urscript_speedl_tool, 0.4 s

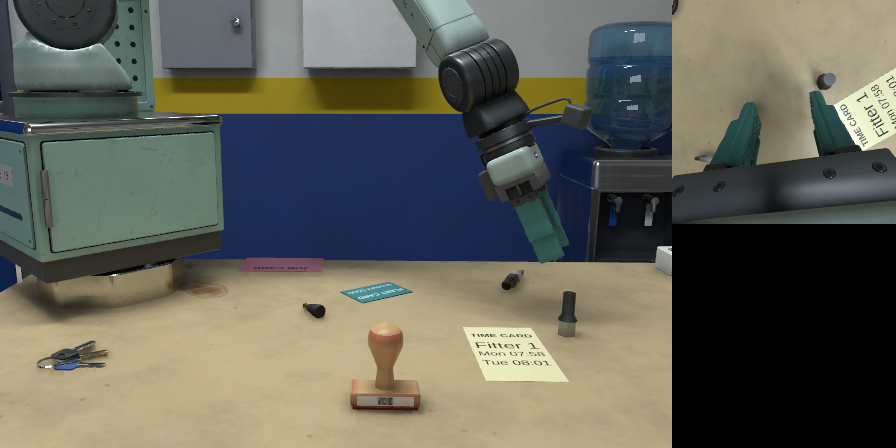R 261 191 753, 40 90 -18, -41 0 -91, 50. Camera 282, 0 21 98, 100 0 0

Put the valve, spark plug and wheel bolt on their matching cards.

speedl(in_tool([0.011, 0.033, 0.006, -0.03, 0.00, 0.06]), a=5)
rq_move(118)
